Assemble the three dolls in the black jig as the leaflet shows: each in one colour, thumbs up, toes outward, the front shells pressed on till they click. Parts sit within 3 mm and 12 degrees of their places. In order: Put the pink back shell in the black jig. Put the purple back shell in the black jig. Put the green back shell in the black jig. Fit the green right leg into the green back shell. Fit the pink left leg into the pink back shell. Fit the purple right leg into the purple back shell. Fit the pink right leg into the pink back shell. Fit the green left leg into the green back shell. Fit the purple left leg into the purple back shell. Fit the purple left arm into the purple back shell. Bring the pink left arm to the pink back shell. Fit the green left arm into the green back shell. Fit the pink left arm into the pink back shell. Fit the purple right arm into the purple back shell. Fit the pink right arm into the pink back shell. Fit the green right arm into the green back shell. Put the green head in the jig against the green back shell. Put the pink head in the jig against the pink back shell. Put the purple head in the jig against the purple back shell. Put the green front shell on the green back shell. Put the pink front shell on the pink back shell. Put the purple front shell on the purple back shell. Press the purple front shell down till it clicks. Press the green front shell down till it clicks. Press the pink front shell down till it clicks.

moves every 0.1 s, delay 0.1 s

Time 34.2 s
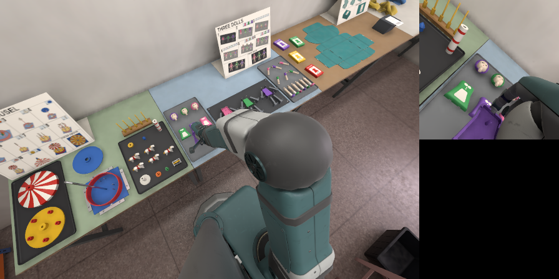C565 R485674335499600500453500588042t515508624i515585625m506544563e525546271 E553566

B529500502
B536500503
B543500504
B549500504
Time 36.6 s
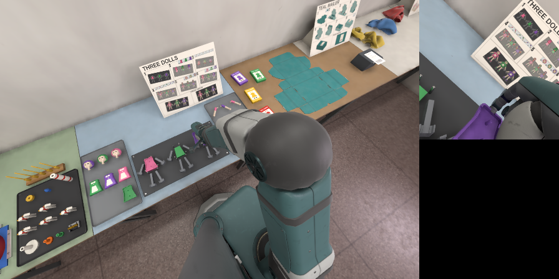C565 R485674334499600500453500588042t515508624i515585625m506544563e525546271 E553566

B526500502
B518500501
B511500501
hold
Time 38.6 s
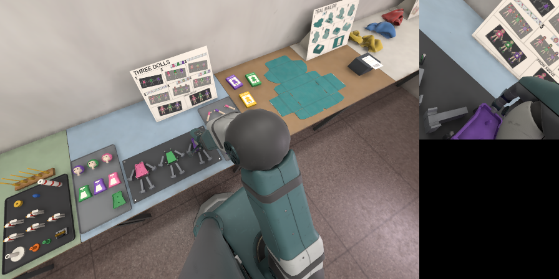C565 R482689333500600495453504588042t516508624i515585625m506544563e518556278 E553566

R500507500
R500505500
hold
hold
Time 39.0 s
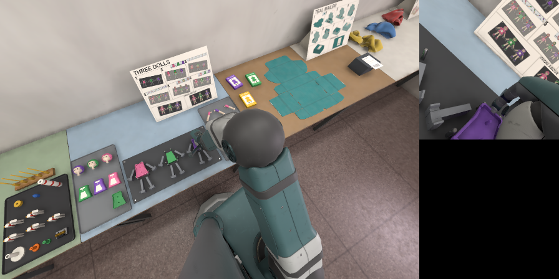C565 R483691333500600495453504588042t516508624i515585625m506544563e517558280 E553566

hold
Rt499507500i500494500
Rt500499500i500499500
Rt500498500i500502500
Rt500496500i500504500
Rt500495500i500506500m500499503
Rm500500506
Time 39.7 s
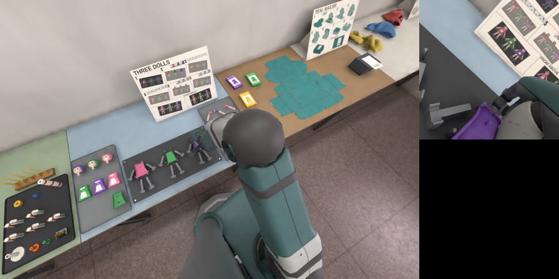C565 R482691333500600495453504588048t516503624i515589625m506544564e517558280 E553566

Rt500499500m500499507
Rm500500506
R500498499m500500505
R500495499
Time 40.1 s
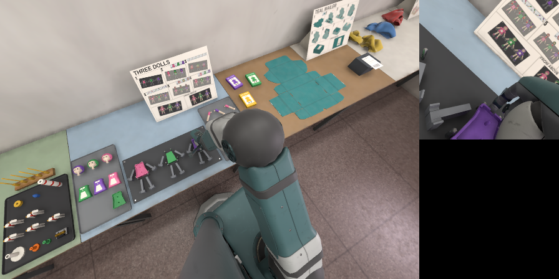C565 R482691333500600495453504588050t515502624i515592625m506543572e517557279 E553566

R500487500m500500502
R501478500
R503473499501498499500m500500501
R506474496503495497500
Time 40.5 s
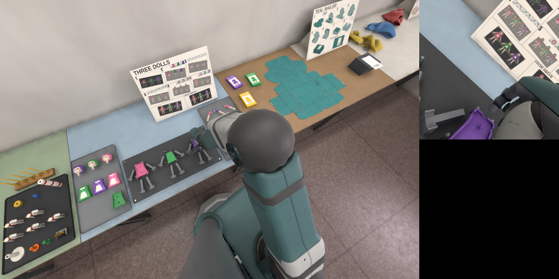C565 R483683333501600496453504588050t515502624i515592625m506543574e520552275 E553566

R509480494505492495500
R513489492506489494500
R514495491506489493500
R511498493506491495500
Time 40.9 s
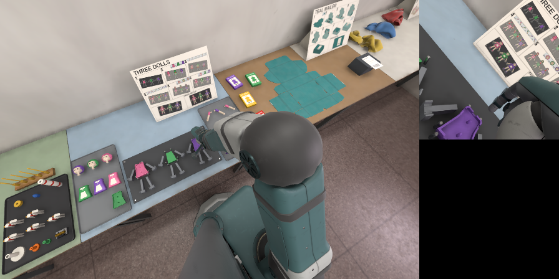C565 R488678330508600505441501581050t515502624i515592625m506544574e523547271 E553566

R507499496504494497500
hold
hold
hold
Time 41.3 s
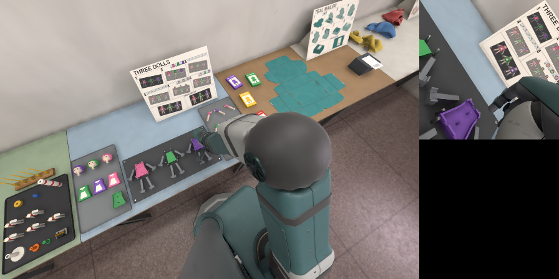C565 R490677330511599509437500578050t515502624i515592625m506544574e524546270 E553566

B499500500
B494500499
B486500497
B477500495
B469500493
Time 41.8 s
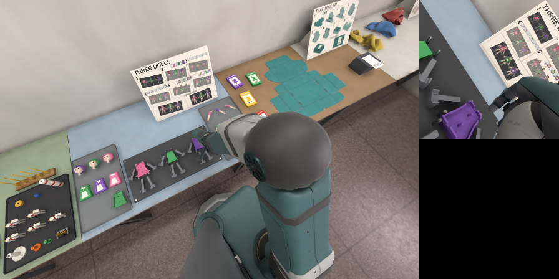C565 R489678329511599509437500578050t515502624i515592625m506544574e522546269 E553566

B461500491
B454501489
B448501487
B442501487
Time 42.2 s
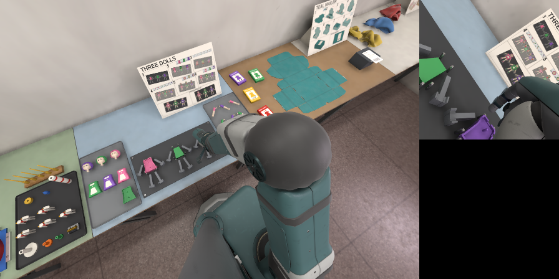C565 R489678330511599509437500578050t515502624i515592625m506544574e522546268 E553566

B438501487
B433501485
B429501485
B426501484
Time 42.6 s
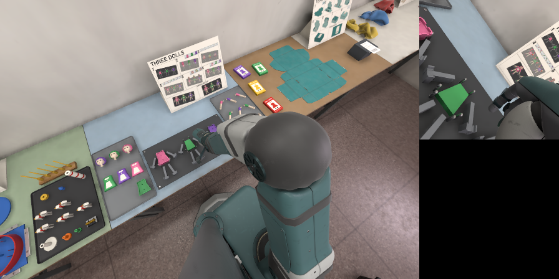C565 R489678330511599509437500578050t515502624i515592625m506544574e521546268 E553566

B425501483
B424501483
B423501483
B424501483
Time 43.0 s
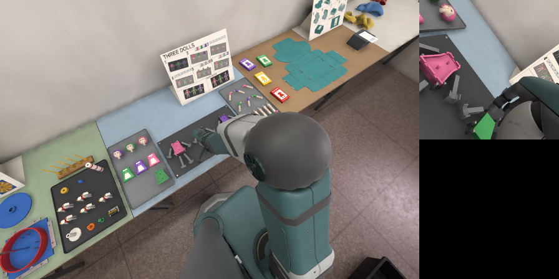C565 R489678329511599509437500578050t515502624i515592625m506544574e521546268 E553566

B426501483
B428501484
B432501484
B436501486
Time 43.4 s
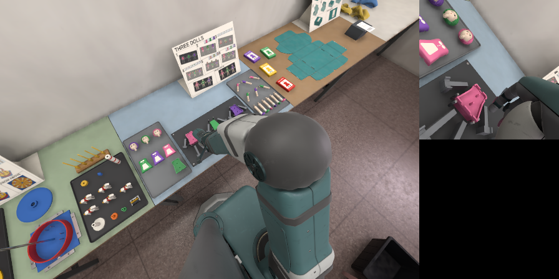C565 R490677330511599509437500578050t515502624i515592625m506544574e522546268 E553566

B441501487
B447501488
B453501490
B460501492
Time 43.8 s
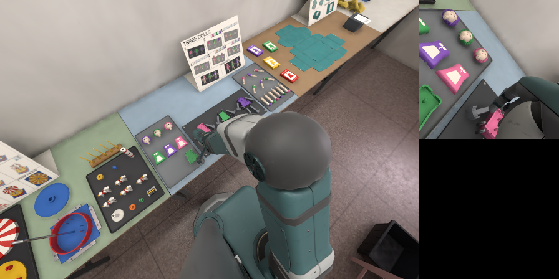C565 R490677330511599509437500578050t515502624i515592625m506544574e522546269 E553566

B467500494
B475500496
B483500497
B491500497
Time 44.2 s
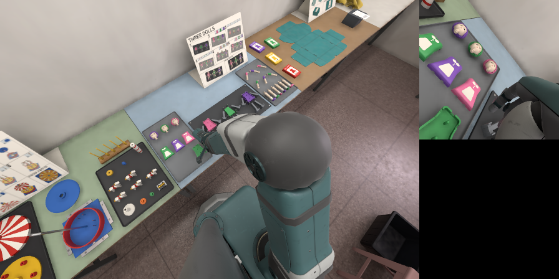C565 R490677330511599509437500578050t515502624i515592625m506544574e524546270 E553566

hold
hold
hold
hold
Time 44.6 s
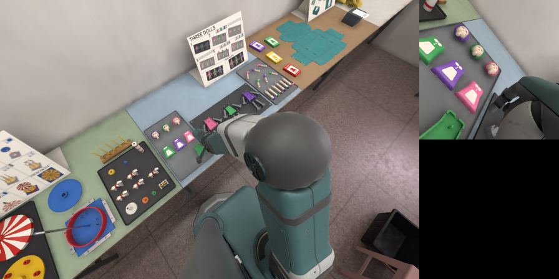C565 R490678330511599509437500578050t515502624i515592625m506544574e524546270 E553566

R500501499t500499500
R498506497t500498500i500502500
R495512494500499500500
R493519491500498500500i500501500
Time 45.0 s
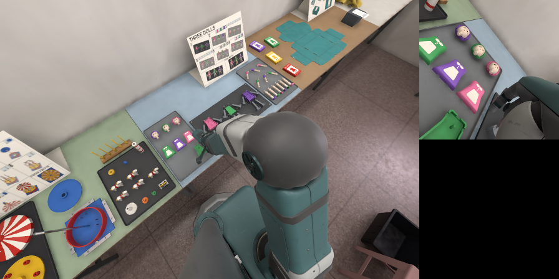C565 R489680329510599509437500577053t515501624i515593625m506544574e522547271 E553566

R492525490499498500500
R494526493
R497523497
R499519498
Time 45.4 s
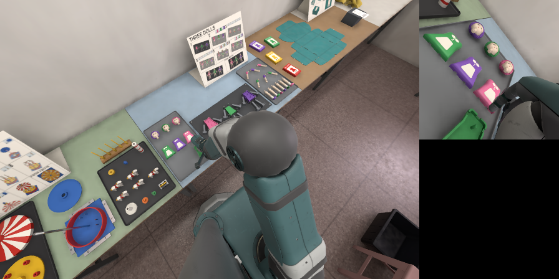C565 R487690326510599508435501576053t515500624i515593625m506544574e518554276 E553566

R500516499
R500512499
R500507500
R500503500
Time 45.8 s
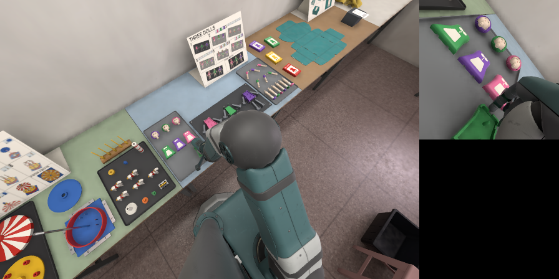C565 R486695325510599508435501576053t515500624i515593625m506544574e516558279 E553566

hold
hold
Rt500505500i500494500
hold
Rt500505500i500494500
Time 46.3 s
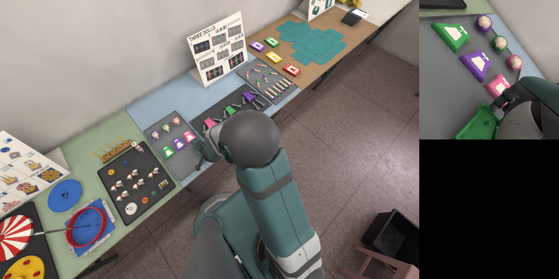C565 R486695326510599508435500576047t516504624i515589625m506544574e516558279 E553566

Rt500505500i500494500
Rt500505500i500494500
Rt500502500i500497500
Rt500507500i501493500m500500498
Rt500513500i501488500m500500497
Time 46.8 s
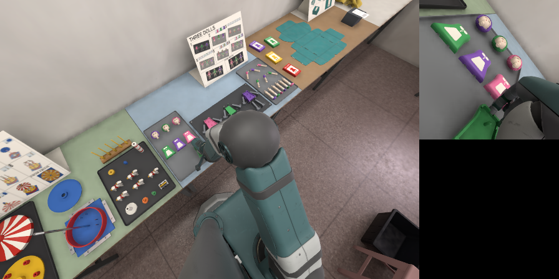C565 R486695326510599508435500576044t516506624i515586625m506544574e516558279 E553566

Rt500514500i501487500m500500497
Rt501515499i501486499m500500497
R500498500m500500497
R500496500m500500497
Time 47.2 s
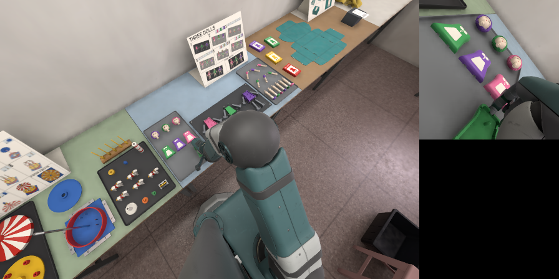C565 R486695326510599508435500576042t515507624i515585625m506544570e516558279 E553566

R500489499m500500497
R500480499
R501473504500501500500m500500497
R503470512500502500500
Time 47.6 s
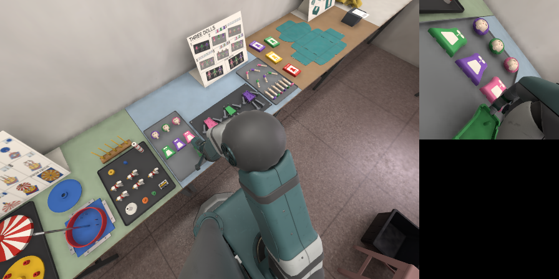C565 R486689326510599508435500576042t516507624i515585625m506544567e519553275 E553566

R506472523500503500500m500500497
R510477534501505499500
R513481542501506499500
R516483545500506499500m500501499
